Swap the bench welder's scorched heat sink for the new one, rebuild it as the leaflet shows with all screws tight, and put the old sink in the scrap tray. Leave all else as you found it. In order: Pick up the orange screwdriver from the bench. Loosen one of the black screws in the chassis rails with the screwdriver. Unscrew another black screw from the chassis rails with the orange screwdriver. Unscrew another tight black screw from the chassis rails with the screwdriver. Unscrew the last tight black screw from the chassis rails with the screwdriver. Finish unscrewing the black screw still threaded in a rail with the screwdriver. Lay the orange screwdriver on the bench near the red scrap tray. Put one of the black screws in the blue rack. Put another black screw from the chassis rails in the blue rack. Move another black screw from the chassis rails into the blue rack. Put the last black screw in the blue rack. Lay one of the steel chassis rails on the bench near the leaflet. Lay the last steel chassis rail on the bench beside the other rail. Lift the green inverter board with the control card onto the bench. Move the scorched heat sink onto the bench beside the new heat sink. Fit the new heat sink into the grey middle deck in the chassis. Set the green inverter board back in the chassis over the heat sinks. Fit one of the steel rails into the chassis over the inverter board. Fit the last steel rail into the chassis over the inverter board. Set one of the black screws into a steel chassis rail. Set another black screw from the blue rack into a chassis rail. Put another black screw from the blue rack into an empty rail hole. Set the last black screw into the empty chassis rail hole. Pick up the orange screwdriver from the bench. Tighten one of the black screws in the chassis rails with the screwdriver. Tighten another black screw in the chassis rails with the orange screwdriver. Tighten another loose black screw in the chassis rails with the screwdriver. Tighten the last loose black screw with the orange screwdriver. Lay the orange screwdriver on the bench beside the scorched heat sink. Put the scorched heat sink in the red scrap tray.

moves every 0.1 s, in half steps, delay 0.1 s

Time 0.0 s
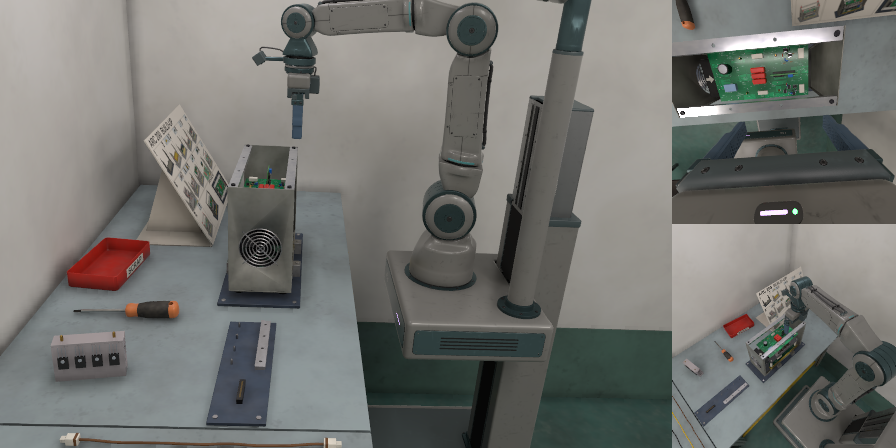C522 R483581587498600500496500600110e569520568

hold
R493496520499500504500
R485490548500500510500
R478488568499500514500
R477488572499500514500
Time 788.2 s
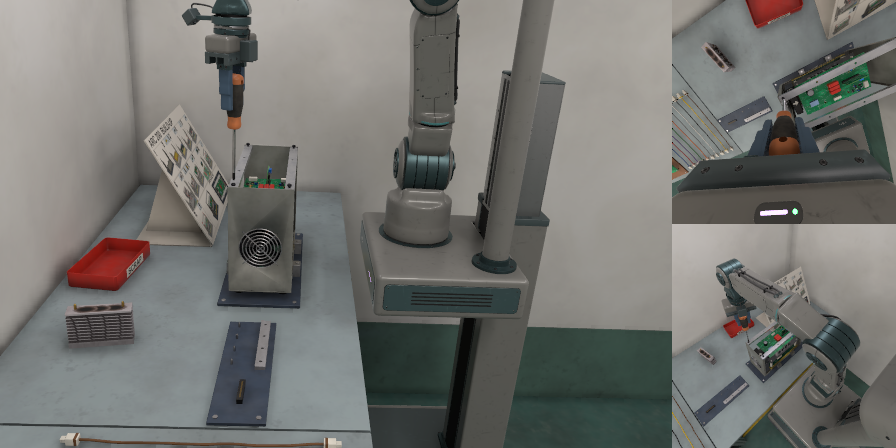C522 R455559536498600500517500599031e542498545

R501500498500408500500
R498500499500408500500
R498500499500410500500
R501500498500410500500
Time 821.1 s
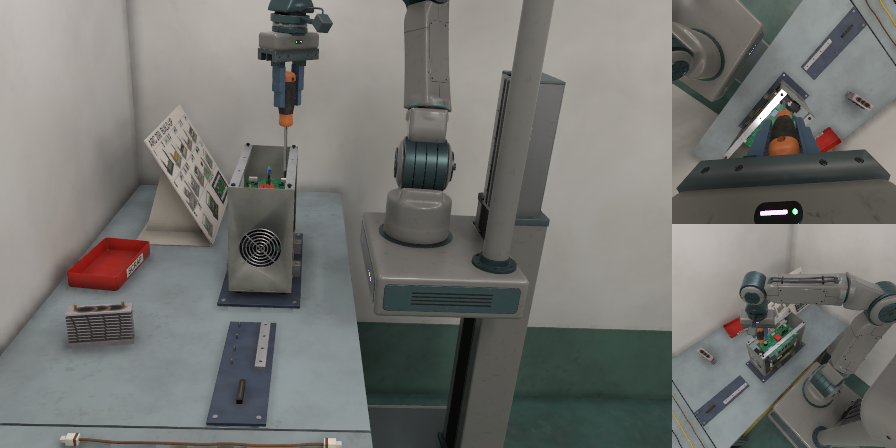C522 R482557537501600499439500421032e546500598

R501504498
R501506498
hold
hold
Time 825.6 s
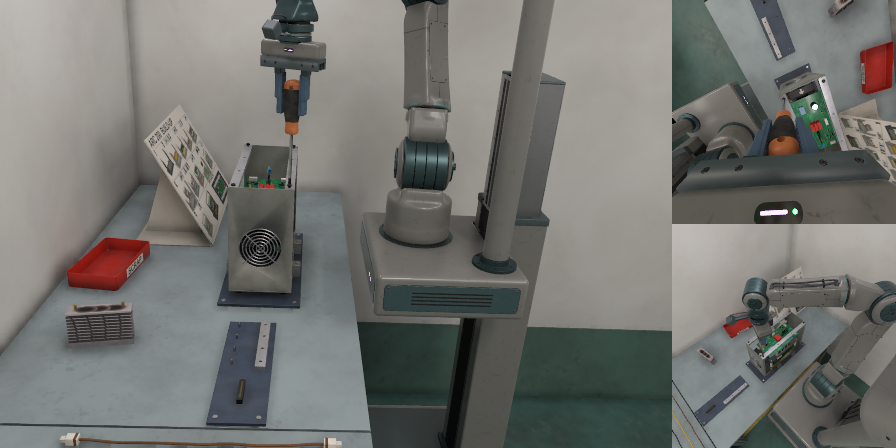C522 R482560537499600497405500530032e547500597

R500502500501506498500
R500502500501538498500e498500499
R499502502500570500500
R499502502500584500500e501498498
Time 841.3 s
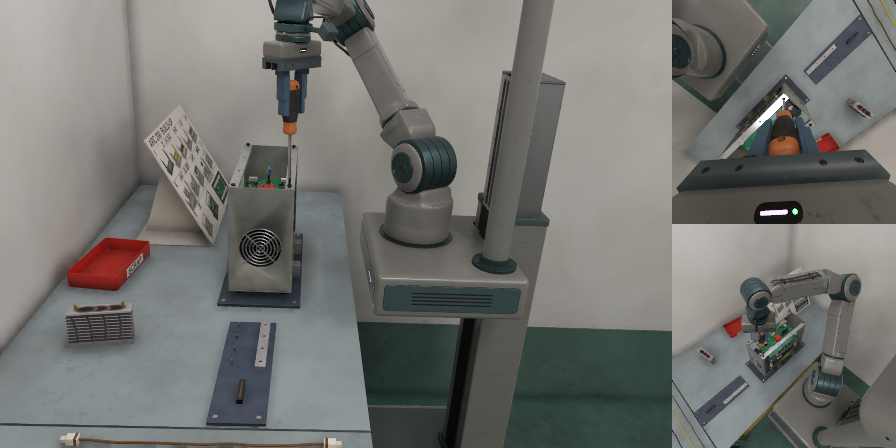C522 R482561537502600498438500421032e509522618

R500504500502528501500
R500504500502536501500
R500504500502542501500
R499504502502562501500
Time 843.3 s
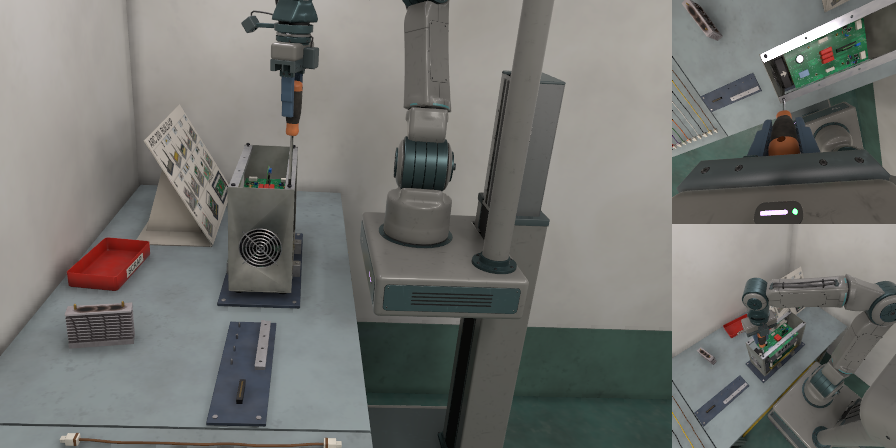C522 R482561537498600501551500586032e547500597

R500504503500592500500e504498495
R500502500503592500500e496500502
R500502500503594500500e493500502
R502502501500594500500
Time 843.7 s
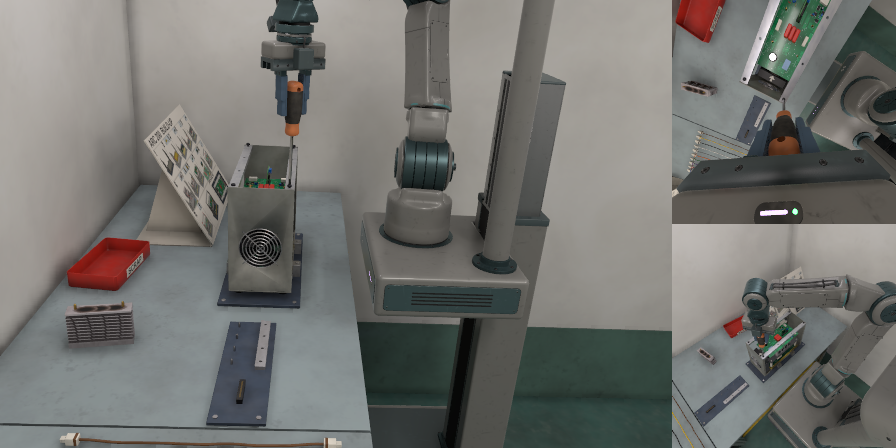C522 R482561537499600502591500542032e547500597

R502502501500592500500e504500498
R500502500503592500500
R499502502501592498500
R502502501502590501500
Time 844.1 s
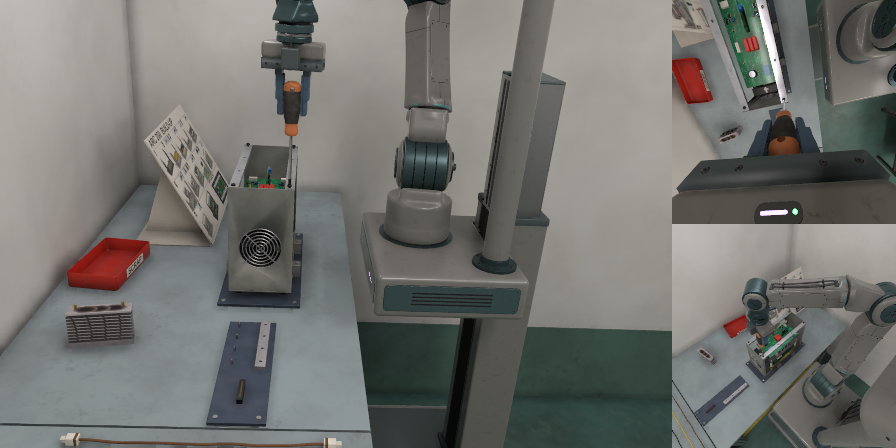C522 R482561537501600502596499473032e549499594

R502502501502584501500e524492471
R500502500503556500500
R500502500503522500500
hold
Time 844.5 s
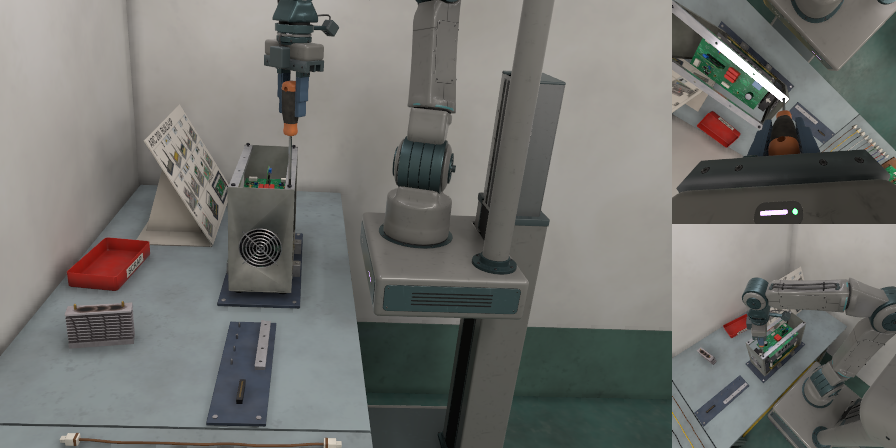C522 R482561537502600501571500430032e553498590

hold
R499498502
R500492500
R500486500
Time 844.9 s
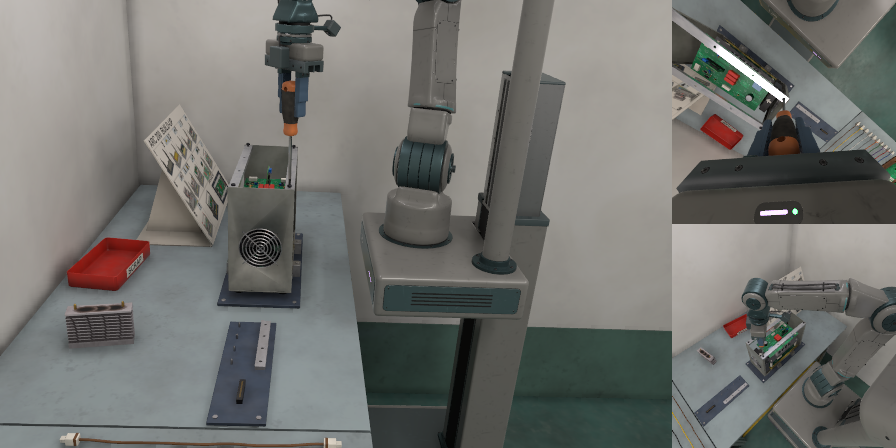C522 R482560537502600501571500429032e553498590

R499486502502492501500
R499492502500460500500e496500505
R500496500500428500500
R500498500500412500500
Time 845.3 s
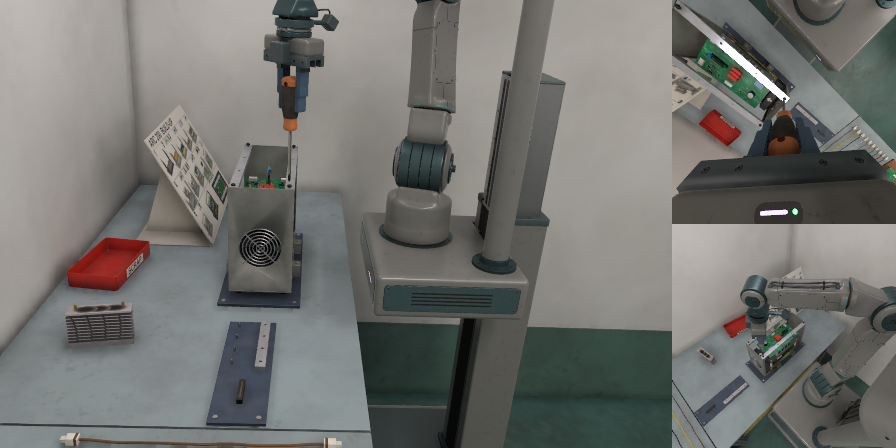C522 R482558537501600502584500445032e551498592

R502500501500410500500
R500500500498410499500e463516544
R500500500498408499500
R499500502500408500500
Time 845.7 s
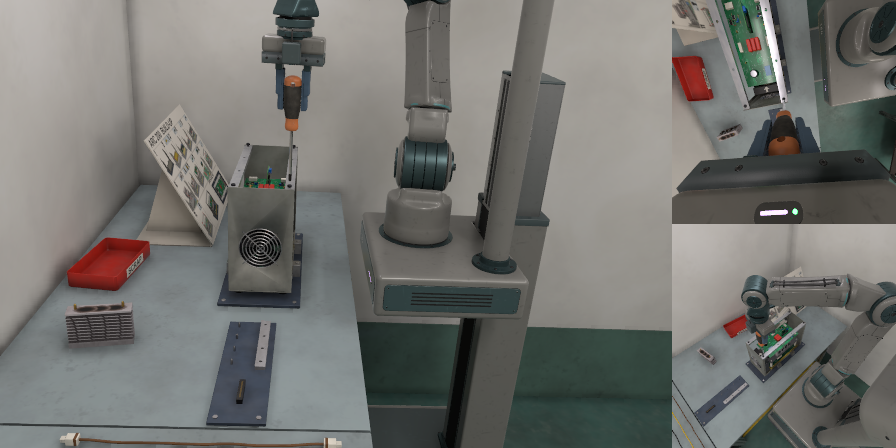C522 R482558537500600502599500511032e544501600

R500500500500410500500
R500500500500410500500
R497498500500410500500
R497498500500410500500
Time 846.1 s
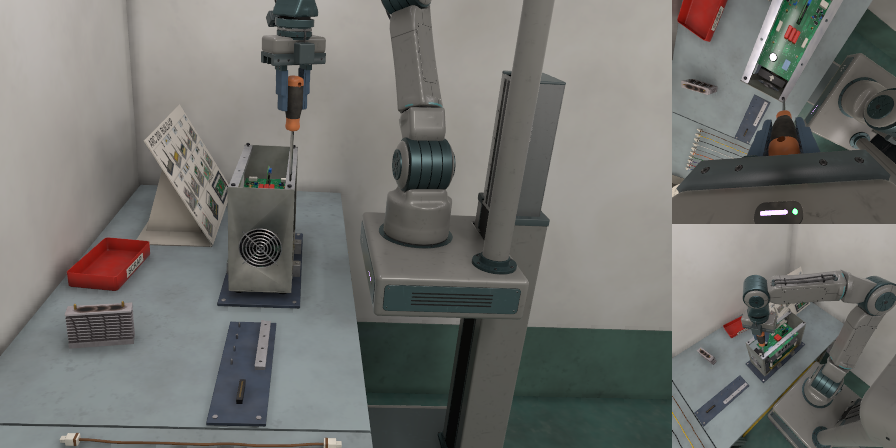C522 R482558537498600501570500572032e534506608

R498500499500408500500e456524527
R500502500500408500500
R501500498500410500500
R500500500500410500500
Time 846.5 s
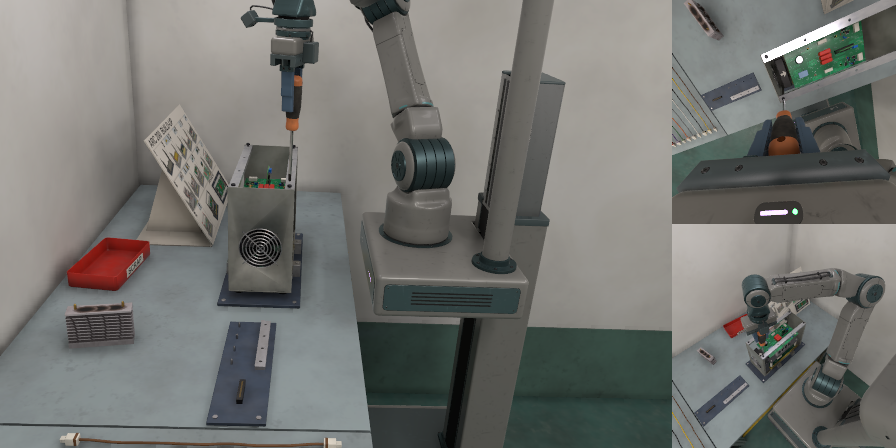C522 R483558537498600500508500600032e522513614

R500500500500410500500
R501500498500410500500
R501500498500410500500e458528506
R501500498500408500500e484510501
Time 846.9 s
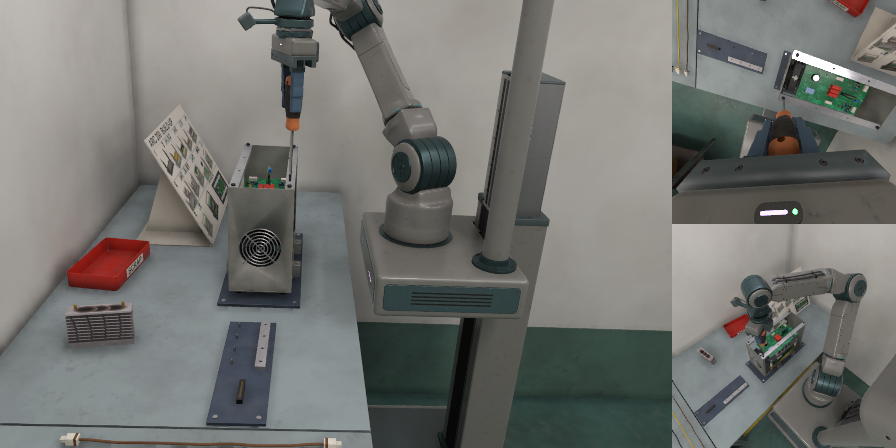C522 R482558537498600498443500582032e510521618

R503498500502408501500e494504501
R500498500502410501500e494504501
R500500500500410500500e503498500
R501500498500408500500e506496499
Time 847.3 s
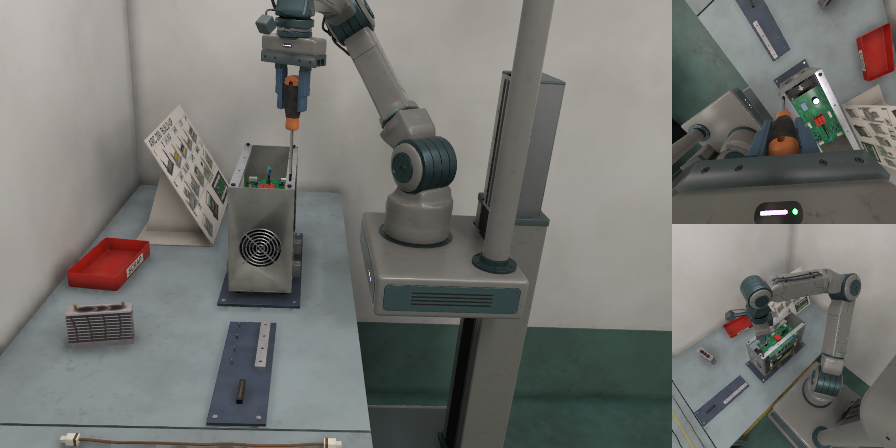C522 R482558537499600498404500527032e509522618

R503500500500408500500e503498500
R500500500500410500500e499502502
R500500500500410500500e497502500
R500498500500408500500e494504501
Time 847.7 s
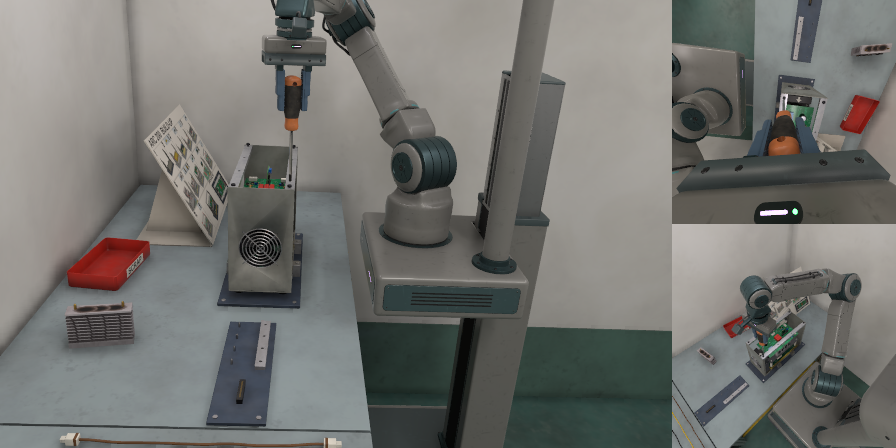C522 R482558537501600498412500452032e509522618

R500498500500414500500e503498500
R500500500500448500500e507496500
R502500501500482500500
hold
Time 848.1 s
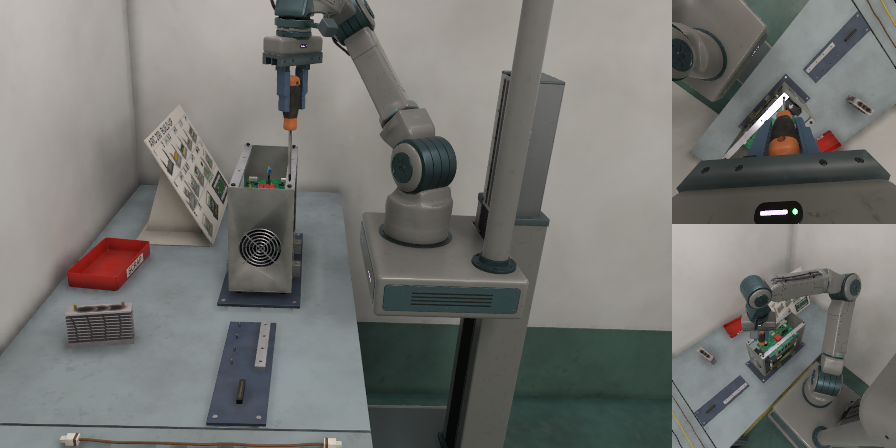C522 R482558537502600499438500421032e509522618

hold
hold
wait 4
R500502497
R500506497
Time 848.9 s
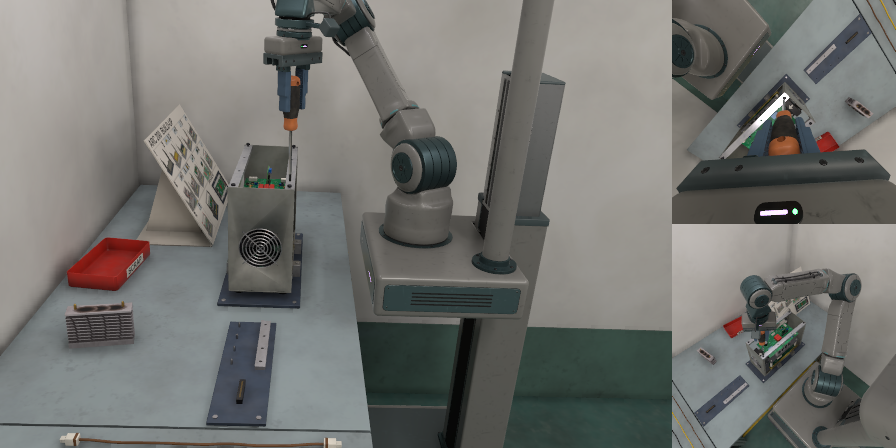C522 R482559537502600499439500421032e509522618

R500510497
R498510499
R499508502
R500506500500502500500
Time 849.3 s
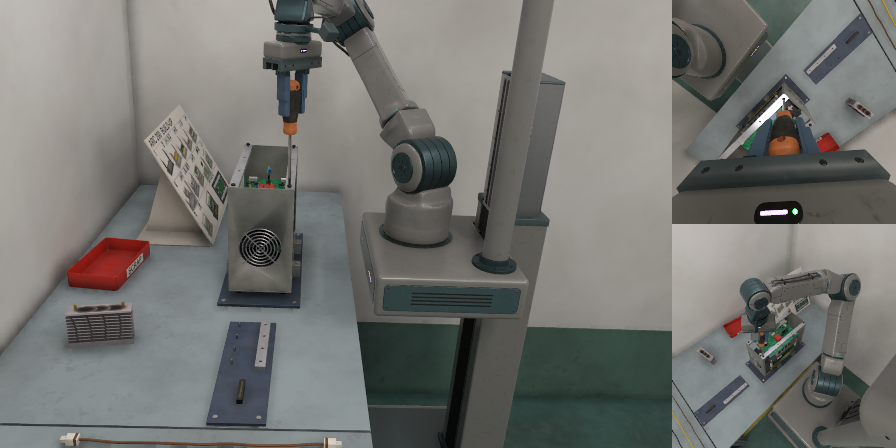C522 R482561537502600499439500421032e509522618

R500504500500514500500
R498504499500528500500
R500504497500536500500
R501504498500542500500
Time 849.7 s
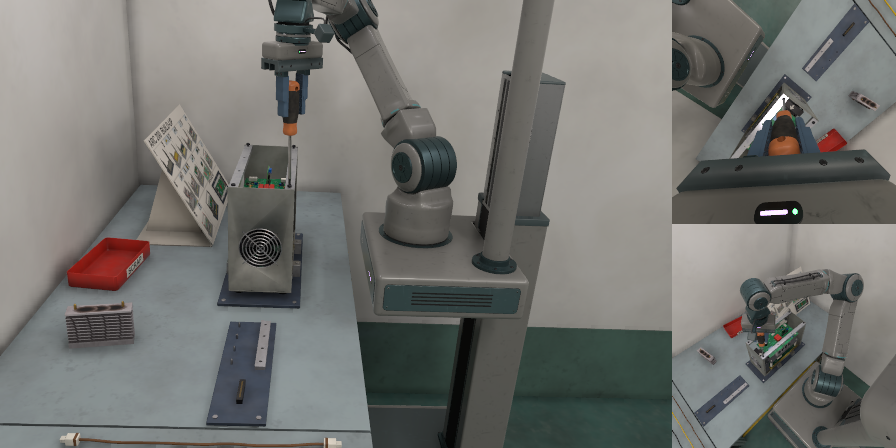C522 R482561537502600498426500433032e512519617

R500504500500562500500
R500502500500582500500
R500502500500592500500
R499502502500592500500e572456466
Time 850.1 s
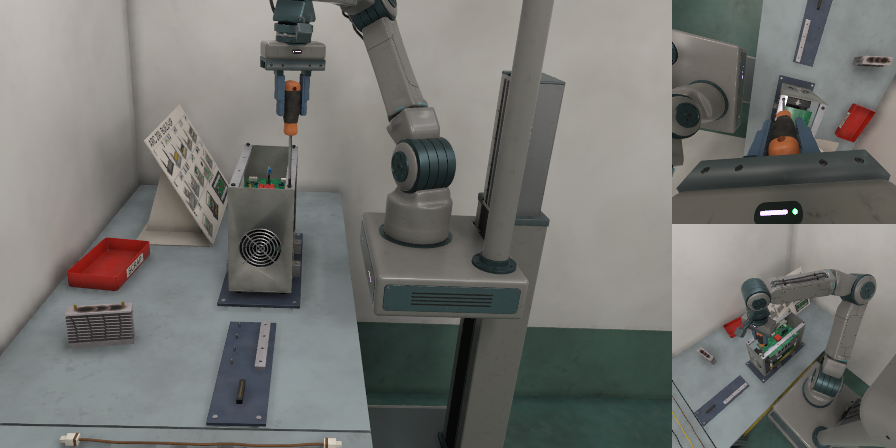C522 R482561537500600497402500483032e524512613

R499502502500592500500
R499502502503594500500
R499504502503594500500
R499504502503592500500
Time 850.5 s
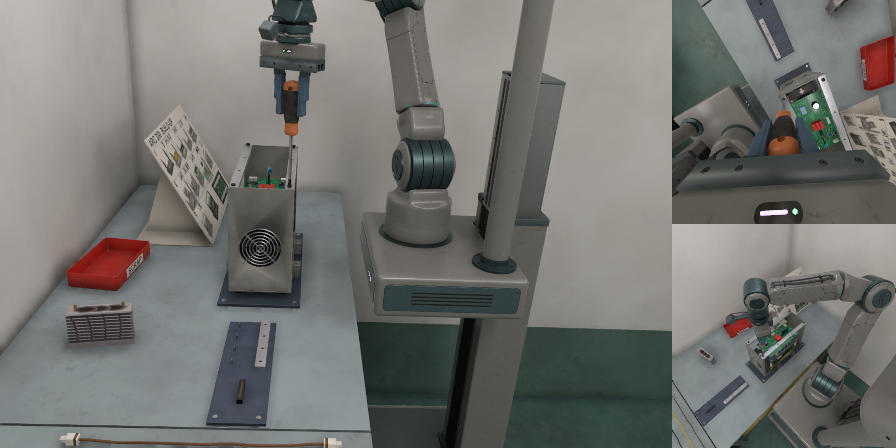C522 R482561537499600498414500550032e538504605

R499504502502592501500e546476457
R499504502502592501500
R500504500502594501500
R499504502500594500500e519492477
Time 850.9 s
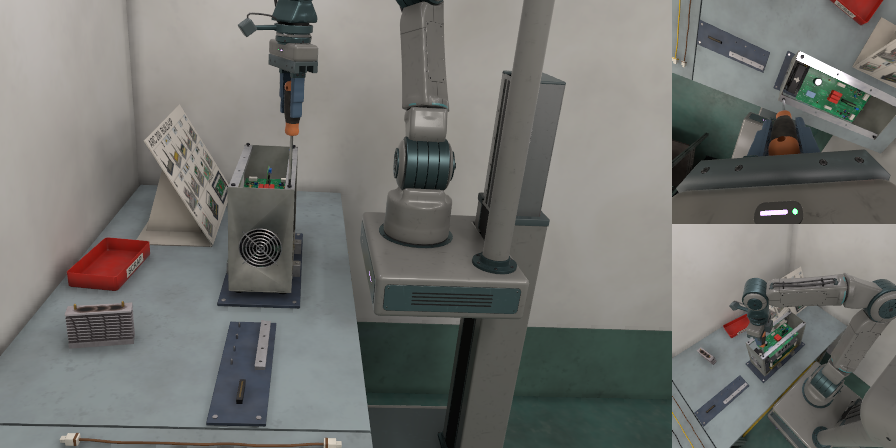C522 R482561537498600499466500594032e546500597

R499504502500592500500e506498492
R500504503500592500500e504498495
R500504503500592500500e501500498
R502504501502594501500e499502502
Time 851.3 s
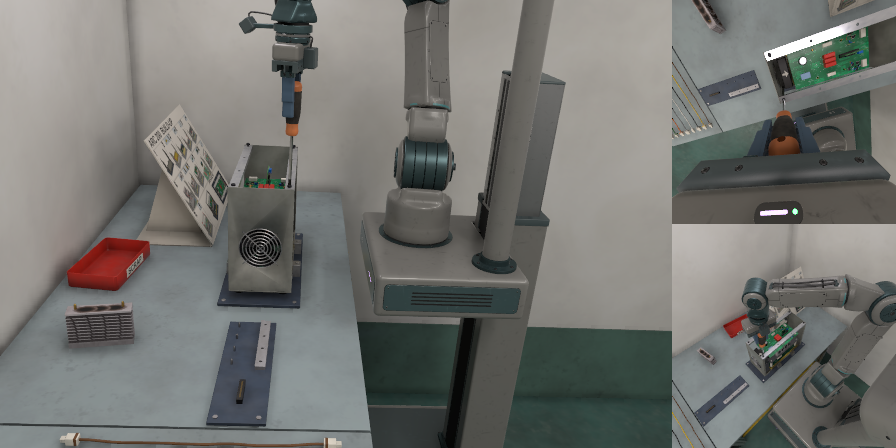C522 R482561537498600500543501590032e547500596

R500504500503594500500e497500500
R499504502500592500500e498498499
R500504503500592500500e498500503
R502504501502594501500e503500500
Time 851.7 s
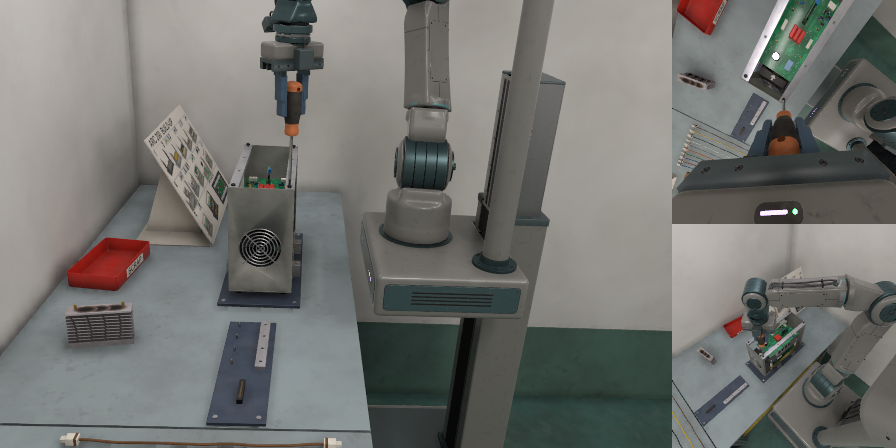C522 R482561537499600501587500549032e547500597

R500504500502592501500e504500495
R499504502502592501500
R499502502502594501500
R500502500502594501500
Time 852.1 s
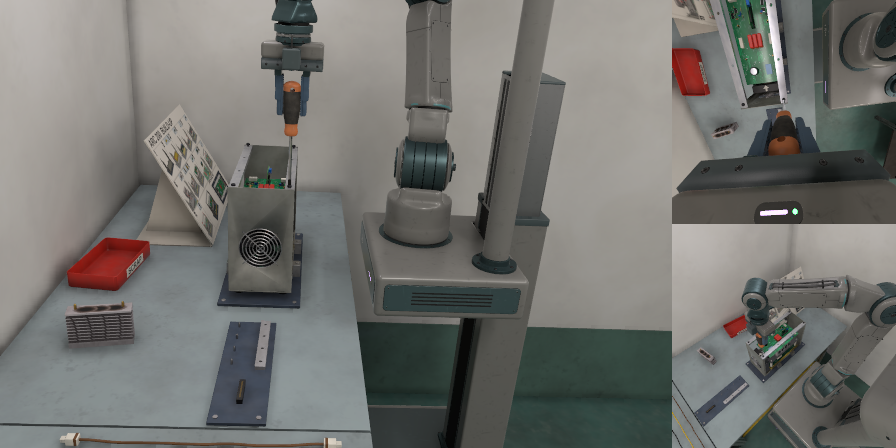C522 R482561537501600502596499473032e550499594

R501504498502592501500
R501504498502586501500
R500504500502554501500
hold
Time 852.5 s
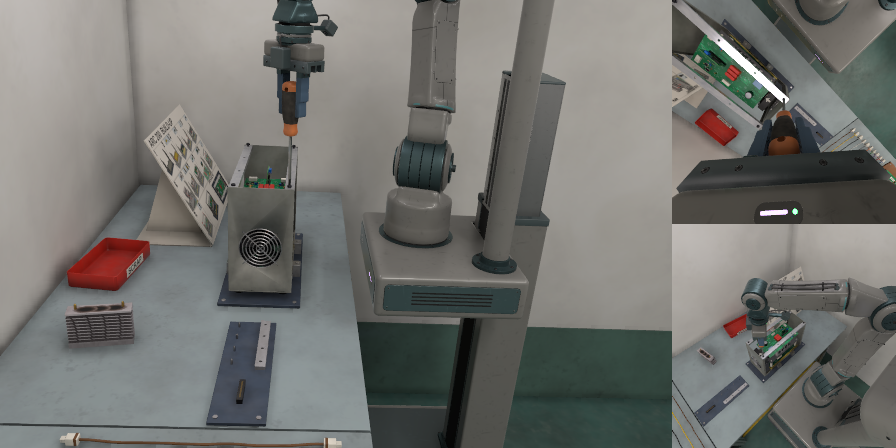C522 R482561537502600501572500431032e552498590

R500504500500502500500
hold
hold
R500496500e505498494
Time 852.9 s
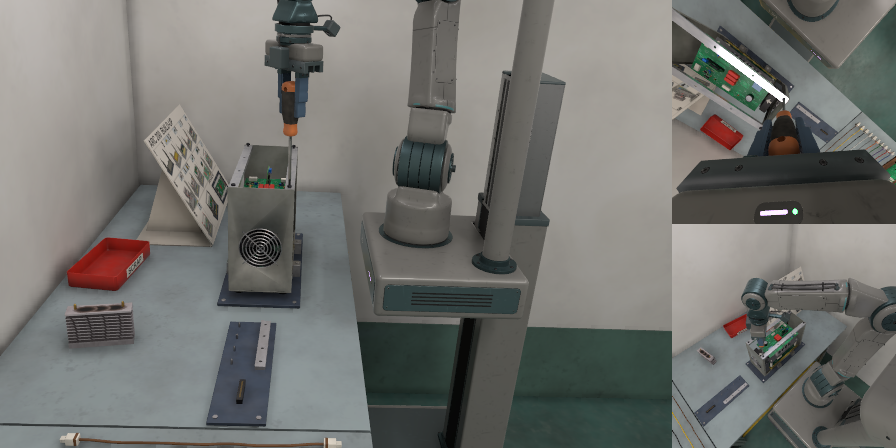C522 R482561537502600501571500429032e552498590

R500490500
R502486501
R502488501502494501500
R499492502500462500500
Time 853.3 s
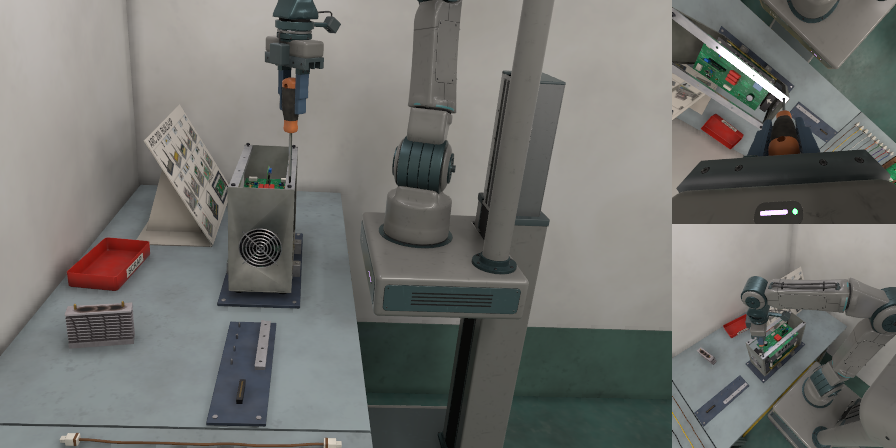C522 R482559537501600502572500431032e553498590

R500498500500426500500
R499500502500410500500
R499500502500410500500e470512535
R497500500500410500500
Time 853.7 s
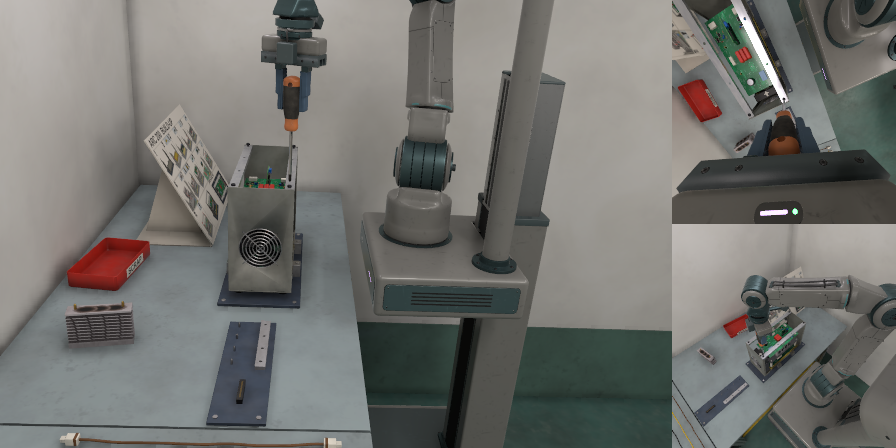C522 R482558537500600502599500485032e548499596

R497500500500410500500
R500500500500410500500
R500500500500408500500
R497500500500408500500
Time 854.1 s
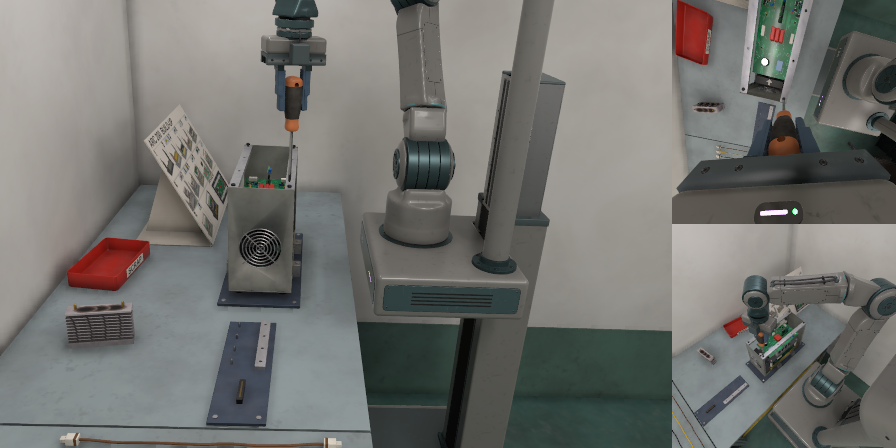C522 R482559537498600502586500551032e540503604

R497498500500410500500
R498498499500410500500
R498500499501410498500e451526526
R500500497501410498500
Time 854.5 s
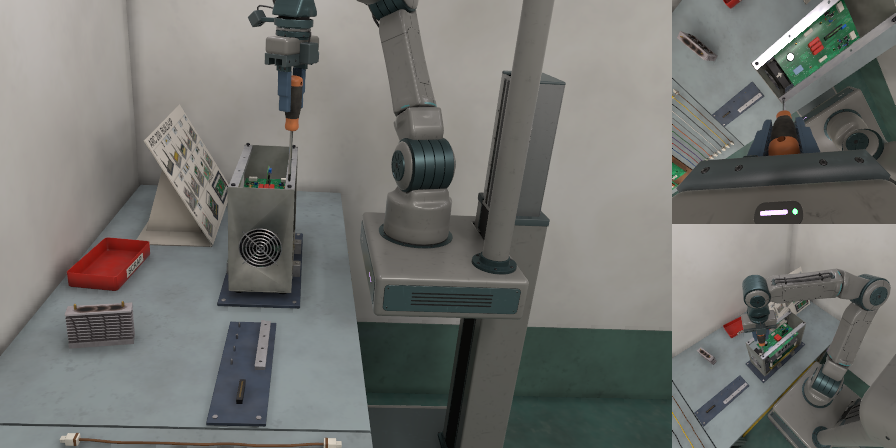C522 R482558537498600501534500594032e529509611

R502500497500408500500
R500500500500408500500
R500500500500410500500
R501498498500410500500
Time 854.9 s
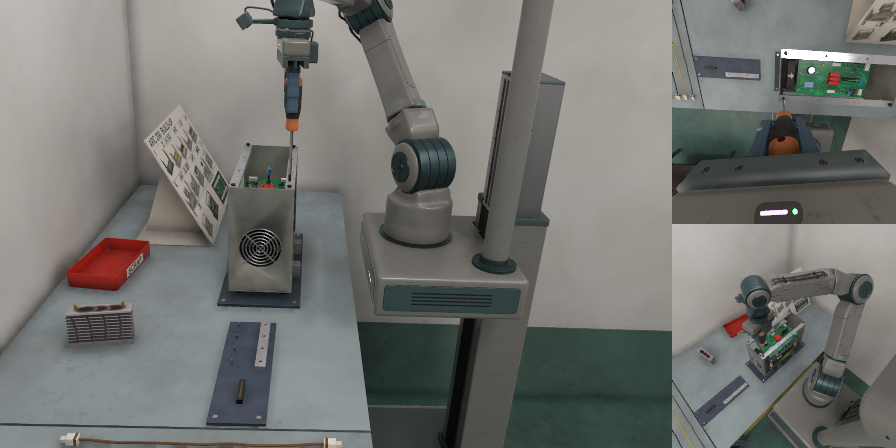C522 R482558537498600499458500591032e515518616

R500498500500410500500e461526509
R498500499500410500500e486508502
R501500498500410500500e494502501
R503500500500408500500e494504501
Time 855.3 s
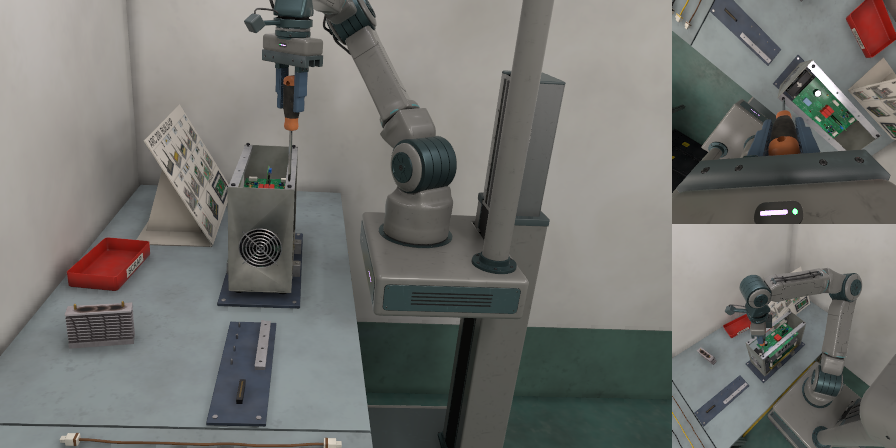C522 R482558537499600498414500551032e510521618

R502500501500408500500e496504502
R502500501500410500500e497502500
R503500500500410500500e497502500
R503500500500408500500e506498499
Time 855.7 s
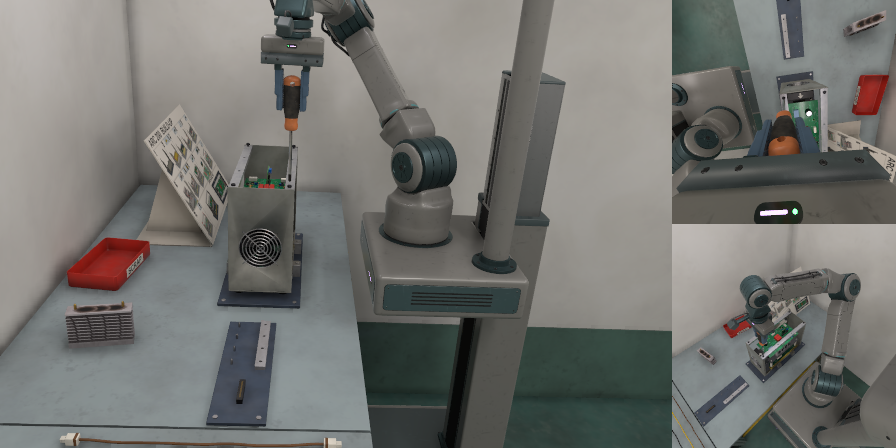C522 R482559537501600498403500476032e509522618

R502500501500408500500e507496500
R502500501500410500500e499502502
R502500501500416500500e490508503
R500500500500446500500
